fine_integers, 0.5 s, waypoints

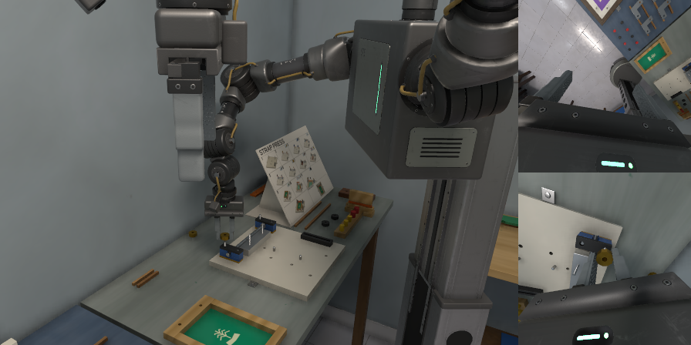R 449 -222 92, 0 0 -100, 100 -3 0, 28. L 428 478 586, 0 0 -100, 0 -100 0, 110. Base. Camera 381 856 703, -3 -93 -36, -100 2 2
44919,-22214,9162,22488,21881,-17,2796,42772,47752,58642,31409,-1,-5,11000,0,0,0

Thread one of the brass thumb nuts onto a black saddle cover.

44965,-22193,8283,22489,21879,-15,0,42750,47715,58659,31411,0,-2,11000,15,-1,3
